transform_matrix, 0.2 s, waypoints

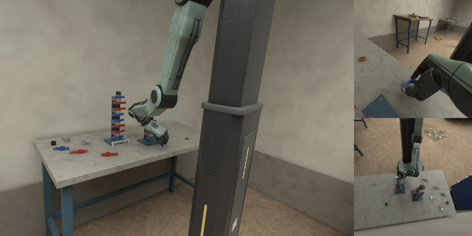R 409 -318 787, 8 -46 -88, -98 -17 0, 13, tips 20 33 149, 20 78 150, 9 53 79, -13 49 71. Base. Camera -320 626 1205, 54 -81 -21, -82 -57 9
matrix: 0.152 -0.985 0.084 0.409 -0.871 -0.173 -0.461 -0.318 0.468 -0.003 -0.884 0.787; gripper: 0.013; thumb: 0.020 0.033 0.149; index: 0.020 0.078 0.150; middle: 0.009 0.053 0.079; ring: -0.013 0.049 0.071
base: 0.000 0.000 0.000

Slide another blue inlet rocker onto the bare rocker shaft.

matrix: 0.152 -0.985 0.083 0.410 -0.870 -0.173 -0.462 -0.318 0.470 -0.002 -0.883 0.789; gripper: 0.000; thumb: 0.022 0.049 0.145; index: 0.023 0.061 0.146; middle: 0.009 0.054 0.076; ring: -0.013 0.050 0.069
